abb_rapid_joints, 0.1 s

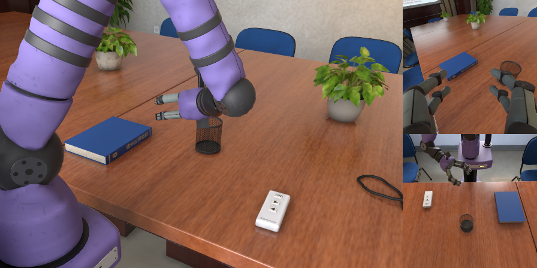R joints 32 21 -10 130 71 74 -53, 452 -48 976, 49 75 -44, 80 -59 -11, 80, tips 18 -50 147, 18 47 147, -18 47 147, -18 -48 147. Torso joints 474. Camera -256 -461 1322, 80 39 -45, 46 -89 5
MoveAbsJ [32.5,20.5,-10.0,130.3,71.1,74.2,-53.1], vmax, fine, tool0;
g_MoveTo 80.4;
Set_thumb [18.4,-49.6,147.1];
Set_index [18.4,46.8,146.8];
Set_middle [-18.4,46.8,146.8];
Set_ring [-18.4,-47.6,146.8];
Set_torso [473.8];

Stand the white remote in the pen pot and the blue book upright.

MoveAbsJ [34.4,19.0,-13.4,131.6,70.2,70.0,-50.7], vmax, fine, tool0;
g_MoveTo 71.9;
Set_thumb [18.4,-47.6,147.1];
Set_index [18.4,46.8,145.8];
Set_middle [-18.4,46.8,145.8];
Set_ring [-18.4,-46.5,146.8];
